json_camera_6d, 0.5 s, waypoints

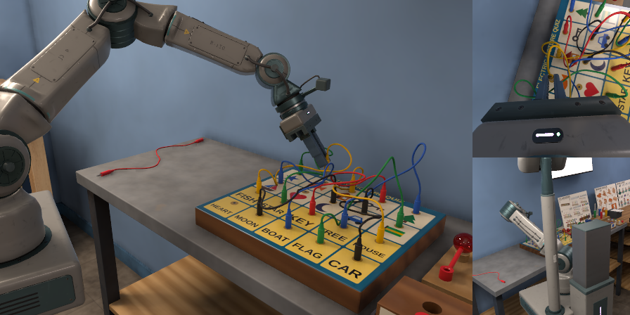R 191 5 893, 50 86 5, -43 31 -85, 10. Base. Camera 1222, 0 -94 -34
{"arm": {"position": [0.191, 0.005, 0.893], "rotation": [0.747, -0.404, -0.528, -0.434, 0.307, -0.847], "gripper": 0.010}, "base": [0.000, 0.000, 0.000]}

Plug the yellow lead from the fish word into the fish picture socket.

{"arm": {"position": [0.190, 0.012, 0.896], "rotation": [0.755, -0.387, -0.529, -0.435, 0.309, -0.846], "gripper": 0.000}, "base": [0.000, 0.000, 0.000]}
